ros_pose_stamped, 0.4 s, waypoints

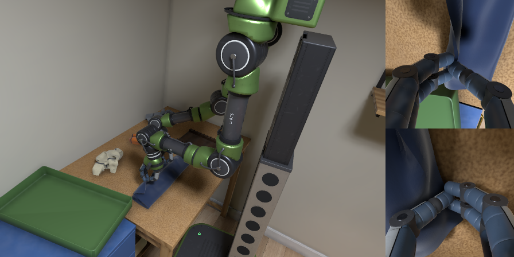R 408 -51 22, -1 0 -100, 99 -13 -1, 0, tips 0 -3 144, 12 2 145, -12 2 146. L 390 177 102, 28 -4 -96, -95 13 -29, 0, tips 0 7 145, 12 -4 147, -12 -3 146. Base. Camera -36 956 939, 25 -81 -52, -92 -37 13
right_pose: {position: {x: 0.4083, y: -0.0508, z: 0.0221}, orientation: {x: -0.752, y: -0.659, z: 0.003, w: 0.003}}
right_gripper: {position: 0.0000}
right_thumb: {thumb_x: 0.0000, thumb_y: -0.0030, thumb_z: 0.1438}
right_index: {index_x: 0.0115, index_y: 0.0024, index_z: 0.1455}
right_middle: {middle_x: -0.0115, middle_y: 0.0023, middle_z: 0.1459}
left_pose: {position: {x: 0.3900, y: 0.1771, z: 0.1025}, orientation: {x: -0.649, y: 0.747, z: -0.110, w: 0.095}}
left_gripper: {position: 0.0000}
left_thumb: {thumb_x: 0.0000, thumb_y: 0.0067, thumb_z: 0.1455}
left_index: {index_x: 0.0115, index_y: -0.0037, index_z: 0.1472}
left_middle: {middle_x: -0.0115, middle_y: -0.0029, middle_z: 0.1458}
base: {forward: 0.0000, left: 0.0000, turn_left: 0.000}

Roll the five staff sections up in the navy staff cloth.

right_pose: {position: {x: 0.4092, y: -0.0724, z: 0.0404}, orientation: {x: -0.752, y: -0.658, z: -0.014, w: -0.018}}
right_gripper: {position: 0.0253}
right_thumb: {thumb_x: 0.0000, thumb_y: -0.0221, thumb_z: 0.1454}
right_index: {index_x: 0.0115, index_y: 0.0198, index_z: 0.1462}
right_middle: {middle_x: -0.0115, middle_y: 0.0207, middle_z: 0.1463}
left_pose: {position: {x: 0.3899, y: 0.1770, z: 0.1026}, orientation: {x: -0.649, y: 0.747, z: -0.109, w: 0.095}}
left_thumb: {thumb_x: 0.0000, thumb_y: -0.0150, thumb_z: 0.1333}
left_index: {index_x: 0.0115, index_y: 0.0148, index_z: 0.1376}
left_middle: {middle_x: -0.0115, middle_y: 0.0111, middle_z: 0.1386}
base: {forward: -0.0001, left: 0.0000, turn_left: 0.000}
